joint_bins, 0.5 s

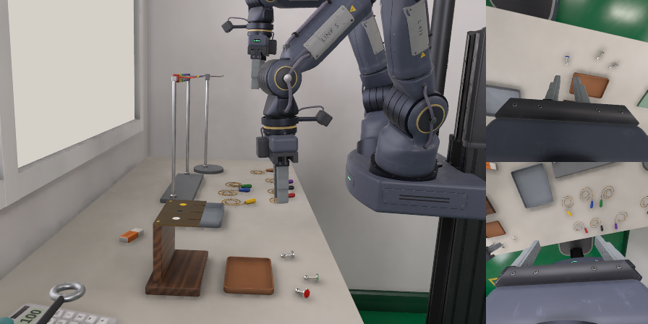R joints -51 42 -15 69 -6 83 40, 438 80 334, 0 0 -100, 0 -100 0, 110. L joints 24 19 -11 108 -19 48 -9, 346 430 133, -7 -2 -100, -22 98 -1, 26. Torso joints 507. Camera 313 1283 366, 13 -97 -20, -99 -14 4

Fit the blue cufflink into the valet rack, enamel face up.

128 128 128 128 128 128 128 255 135 162 121 134 127 89 139 60 128
